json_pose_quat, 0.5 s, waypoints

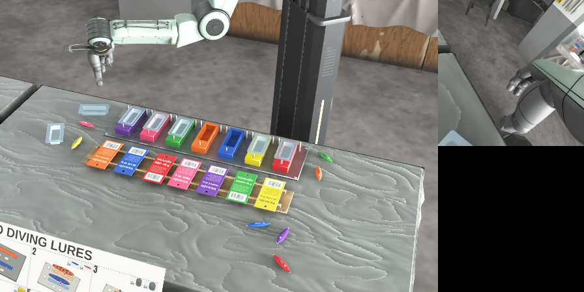R 564 -199 78, -1 -4 -100, -23 -97 4, 60, tips 20 16 149, 31 96 150, 8 96 150, -13 49 80. Base. Camera 875 1496 1113, -32 -72 -62, -92 39 2
{"arm": {"position": [0.564, -0.199, 0.078], "rotation": [0.021, 0.993, -0.116, 0.000], "gripper": 0.060, "thumb": [0.020, 0.016, 0.149], "index": [0.031, 0.096, 0.150], "middle": [0.008, 0.096, 0.150], "ring": [-0.013, 0.049, 0.080]}, "base": [0.000, 0.000, 0.000]}

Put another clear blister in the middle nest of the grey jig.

{"arm": {"position": [0.608, -0.103, 0.054], "rotation": [0.015, 0.984, -0.180, -0.003], "gripper": 0.061}}
